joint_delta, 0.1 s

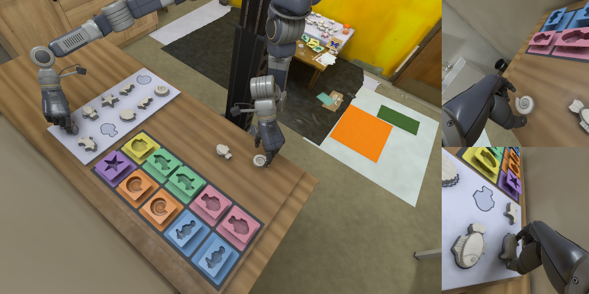R joints 21 77 -66 17 99 -63 -88, 725 -259 46, 23 -10 -97, 41 91 0, 27, tips 15 17 124, 15 75 125, 6 45 65, -10 42 57, -22 41 52. L joints 59 13 -44 126 -19 -108 38, 366 375 73, 0 0 -100, -47 -88 0, 41, tips 15 -8 124, 15 -85 125, 6 -44 75, -10 -40 66, -22 -38 59. Torso joints 592. Base. Camera 819 495 783, -45 -29 -84, -62 78 6

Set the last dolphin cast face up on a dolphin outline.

R495497503491499504493485t500507499i500493499m500500500r500499501l501499501 L500500500500500500500499t500500500i500500500m500500500r500500500l500500499 B500500500
